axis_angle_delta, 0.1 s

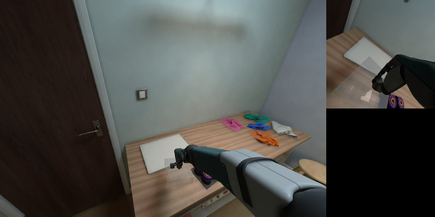R 459 109 961, 0 0 -100, 97 22 0, 11, tips 15 28 124, 15 64 125, 7 45 63. Base. Camera 32 177 1530, 90 4 -44, 4 -100 0

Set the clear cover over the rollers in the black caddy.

position: 0.0 0.0 0.0; rotation: -0.73 -0.16 -0.66 0.3; gripper: 0.0; thumb: 0.1 1.3 -0.4; index: 0.2 -1.2 -0.4; middle: 0.0 0.0 0.0
base: 0.0 0.0 -1.5
